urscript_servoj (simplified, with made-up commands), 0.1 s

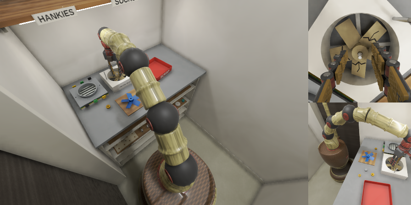R joints 10 42 12 50 0 75 -144, 793 -134 878, 0 0 -100, -73 -69 0, 46. Torso joints 29. Base. Camera 36 142 1512, 45 -39 -80, -65 -76 0
servoj([0.1767, 0.7374, 0.2137, 0.8688, 0.0037, 1.3127, -2.5081])
rq_move(166)
set_torso([0.029])
set_base([0.000, 0.000, 0.0000])

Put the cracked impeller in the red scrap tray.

servoj([0.1755, 0.7300, 0.2297, 0.8871, -0.0010, 1.2784, -2.4970])
set_base([0.000, 0.000, -0.0001])
